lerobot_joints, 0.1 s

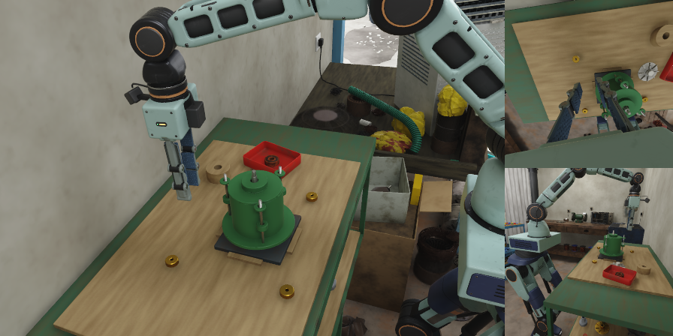R joints -26 38 -13 66 8 77 5, 592 188 204, -1 -1 -100, 15 -99 1, 35. Torso joints 375. Base. Camera 203 735 683, 35 -75 -57, -92 -37 -7
{"j1.pos": -25.9, "j2.pos": 38.1, "j3.pos": -12.8, "j4.pos": 66.2, "j5.pos": 7.8, "j6.pos": 76.9, "j7.pos": 5.3, "grip.pos": 25, "t1.pos": 375.0, "forward.pos": 0.0, "left.pos": 0.0, "turn_left.pos": 0.0}

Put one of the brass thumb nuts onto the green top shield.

{"j1.pos": -25.7, "j2.pos": 44.3, "j3.pos": -11.1, "j4.pos": 62.5, "j5.pos": 7.7, "j6.pos": 73.9, "j7.pos": 2.3, "grip.pos": 25, "t1.pos": 375.0, "forward.pos": 0.0, "left.pos": -0.1, "turn_left.pos": 0.0}
